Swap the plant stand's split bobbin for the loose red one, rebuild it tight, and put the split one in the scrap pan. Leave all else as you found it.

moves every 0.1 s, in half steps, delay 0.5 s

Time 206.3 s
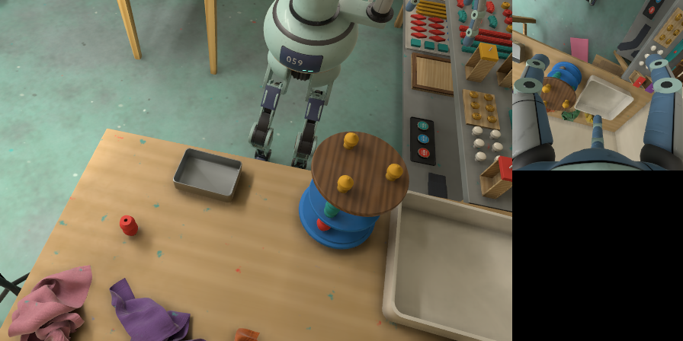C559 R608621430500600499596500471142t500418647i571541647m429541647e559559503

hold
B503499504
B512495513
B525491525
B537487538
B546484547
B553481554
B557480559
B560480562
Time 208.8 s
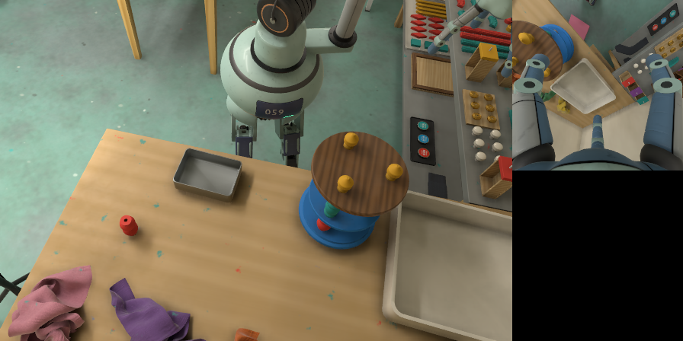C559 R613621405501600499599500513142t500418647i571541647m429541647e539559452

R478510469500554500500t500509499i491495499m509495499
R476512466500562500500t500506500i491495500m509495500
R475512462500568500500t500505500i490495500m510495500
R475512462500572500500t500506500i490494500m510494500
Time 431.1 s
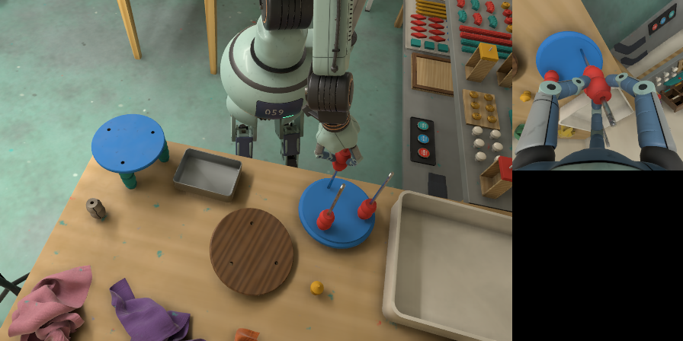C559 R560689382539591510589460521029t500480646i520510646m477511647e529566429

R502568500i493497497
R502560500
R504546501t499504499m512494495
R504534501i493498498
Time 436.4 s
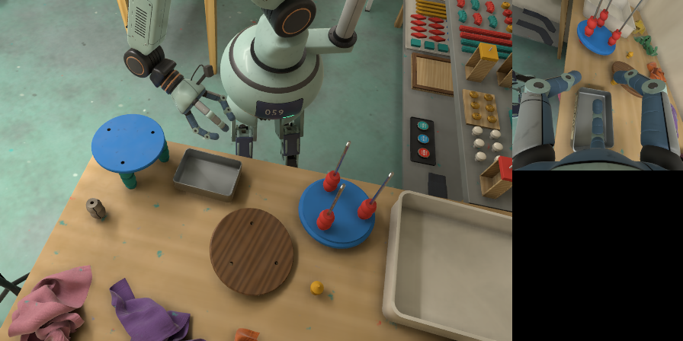C559 R483694407575545452443509418055t500464646i530518647m469518646e466584439

R440510536520548456500
R440510536516548456500
R440512536512548453500
R438514538509546453500
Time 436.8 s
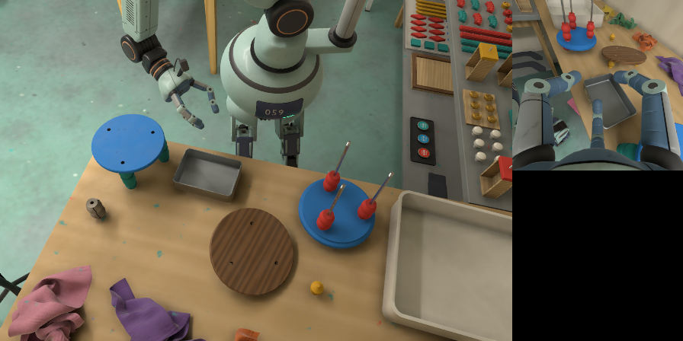C559 R471695414565536433425542449055t500464646i530518647m469518646e455590451

R436516538507544452500
R432520539505544450500
R430524539501544450500
R426530540497544449500
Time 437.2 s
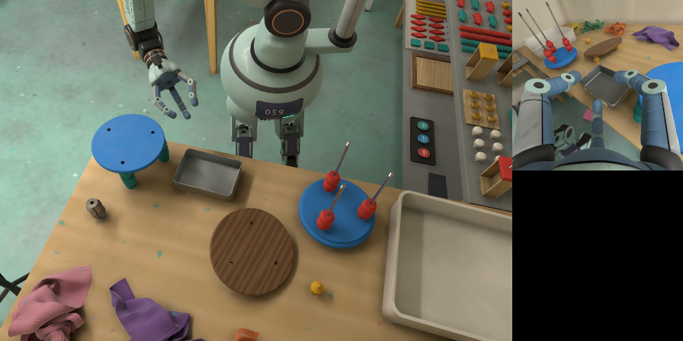C559 R457697422547526416433572484055t500464646i530518647m469518646e448597465

R424538542495544449500
R433546531492536456500
R451550516492528469500
R475538494497518481500
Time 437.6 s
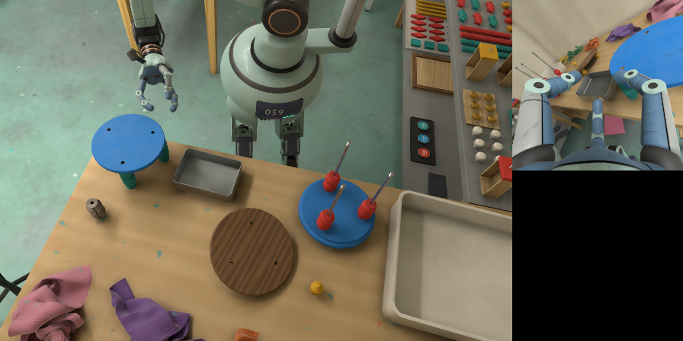C559 R442701430524515404463593505055t500464646i530518647m469518646e442607478

R491520481499508492500
R498508484
R501502492
hold
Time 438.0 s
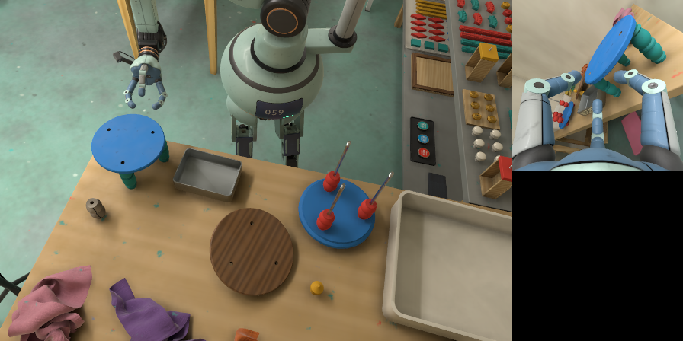C559 R427710437501505400497600505055t500464646i530518647m469518646e437622487

R500500500500500500500
Rt500502500i498499501m502499501
hold
hold
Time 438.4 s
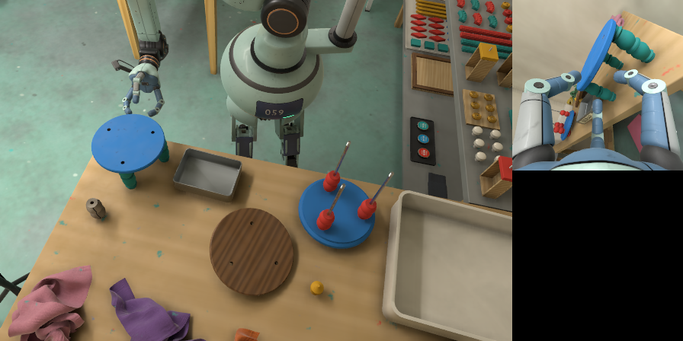C559 R425713434498505400501600505055t500464646i530518647m469518646e436624485

Ri498499501m502499501
Ri498499501m502499501
Ri498499501
Ri498499501m502499501
Ri498499501m502499501
Ri498499501
Rm502499500
Ri498499500m502499500
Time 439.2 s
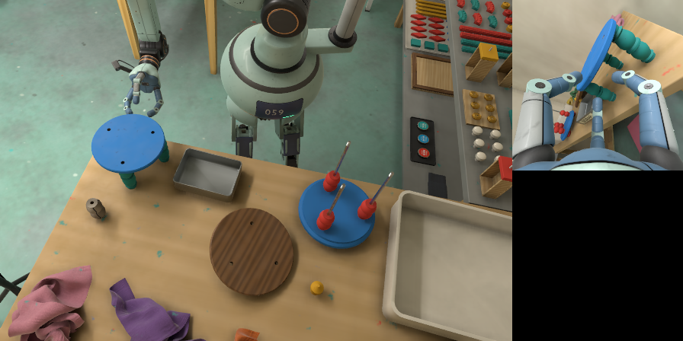C559 R425713434498505400501600505049t500466646i527516649m472516648e436624485

Ri498499500
Ri498499500m502499500
R500500498i498499500
R498502482i498499500m502499500
R499504464498500500500i498499500
R499504445i498499500m502499500
R497502435i498499500
R498500429i498499500m502499500
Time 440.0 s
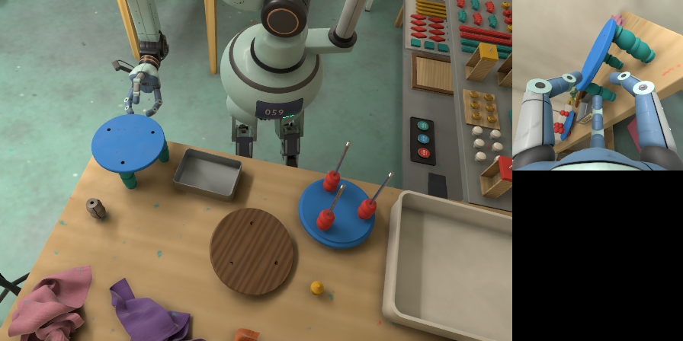C559 R425713434498505400501600505044t500466646i524514650m475514649e436624485

R500500429i498499500
R499498433i498498500m502499500
R498498441502502500500i498498500m502499500
R498496457506502499500i498498500
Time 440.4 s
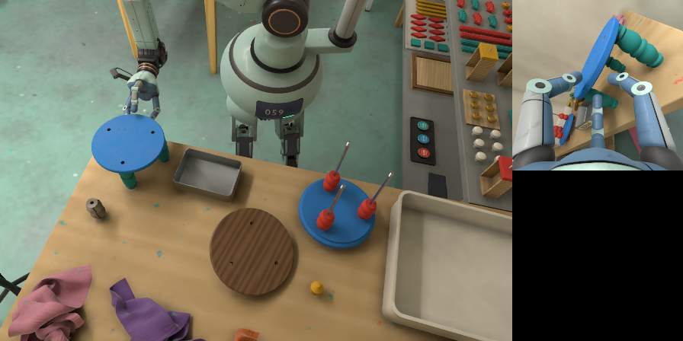C559 R425714423498504400501600504041t500466646i521513650m477513649e435625475

R499494476508500499500i497498499m502499500
R499494490506500501500i497498499m502499500
Ri497498499
Ri497499500m502499500
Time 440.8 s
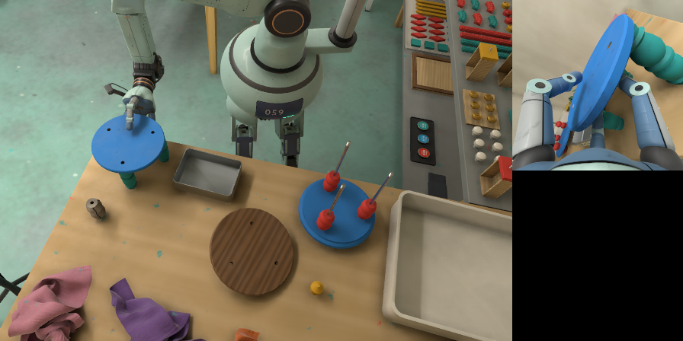C559 R424713408498505400501600505037t500466646i519511650m479512649e435625461

Ri497499500m502499500
Rt500504501i491495498m510494498
Rt500504500i491495497
Rt500505500i492495498m509495498
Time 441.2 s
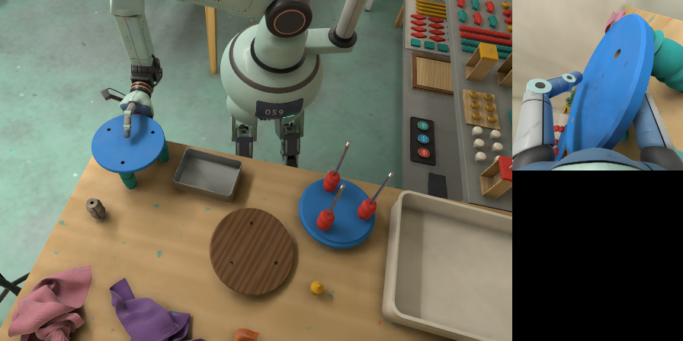C559 R424712405497509400501600509033t500466646i516509649m482511649e436621458

Rt500506500i495497499m507496499
Ri500499500m506497499
Rt500505500i500500499
Rt500506500
R500500500t500506500m503498499
